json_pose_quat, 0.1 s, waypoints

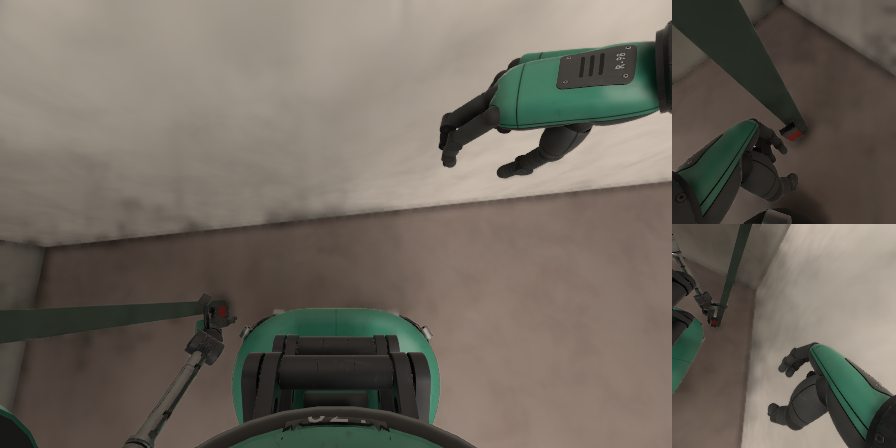R 420 -168 719, 0 1 -100, 34 94 1, 48, tips 15 15 124, 23 78 125, 7 78 125, -10 40 66, -22 39 59. L 196 341 149, 17 -29 -94, 7 -95 30, 19, tips 15 -23 124, 16 -71 125, 6 -43 75, -10 -40 66, -21 -39 60. Base. Head 0 46. Camera 270 0 981, 27 0 -96, 0 -100 0
{"right": {"position": [0.420, -0.168, 0.719], "rotation": [0.000, 0.174, 0.985, 0.003], "gripper": 0.048, "thumb": [0.015, 0.015, 0.124], "index": [0.023, 0.078, 0.125], "middle": [0.007, 0.078, 0.125], "ring": [-0.010, 0.040, 0.066], "little": [-0.022, 0.039, 0.059]}, "left": {"position": [0.196, 0.341, 0.149], "rotation": [0.149, 0.984, 0.049, 0.081], "gripper": 0.019, "thumb": [0.015, -0.023, 0.124], "index": [0.016, -0.071, 0.125], "middle": [0.006, -0.043, 0.075], "ring": [-0.010, -0.040, 0.066], "little": [-0.021, -0.039, 0.060]}, "base": [0.000, 0.000, 0.000], "head": [0.000, 0.800]}

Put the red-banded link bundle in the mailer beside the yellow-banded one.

{"right": {"position": [0.419, -0.169, 0.719], "rotation": [0.003, 0.171, 0.985, 0.004], "gripper": 0.049, "ring": [-0.010, 0.039, 0.066], "little": [-0.021, 0.039, 0.059]}, "left": {"position": [0.191, 0.373, 0.145], "rotation": [0.114, 0.986, 0.066, 0.106], "thumb": [0.015, -0.022, 0.124], "index": [0.015, -0.071, 0.125], "middle": [0.007, -0.043, 0.074], "ring": [-0.010, -0.040, 0.067]}, "head": [0.005, 0.797]}
